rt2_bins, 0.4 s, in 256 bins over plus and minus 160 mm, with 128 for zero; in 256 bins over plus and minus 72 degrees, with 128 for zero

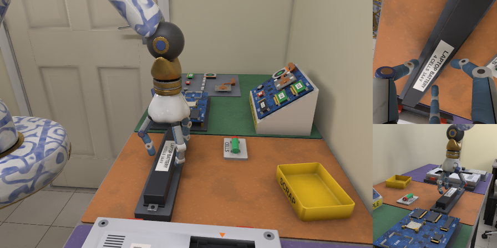R 466 -110 52, 0 0 -100, 92 -40 0, 73, tips 0 -45 146, 38 22 146, -39 22 147. Camera 339 -674 411, 25 86 -45, 96 -29 -2

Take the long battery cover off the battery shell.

0 128 128 119 128 128 128 123 128 128 128 128 128 128 128 128 128
